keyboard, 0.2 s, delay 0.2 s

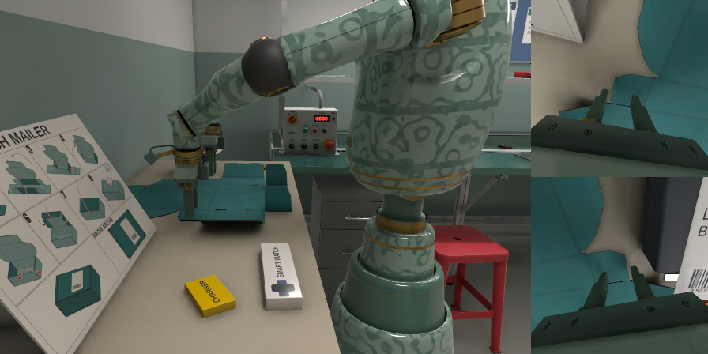R -175 330 1205, 0 100 -8, 0 8 100, 40. L -177 329 866, 0 100 8, -1 -8 100, 40. Base. Camera 361, 0 28 96, 100 -1 0

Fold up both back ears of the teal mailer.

R> f5 s1 L> f4 w2
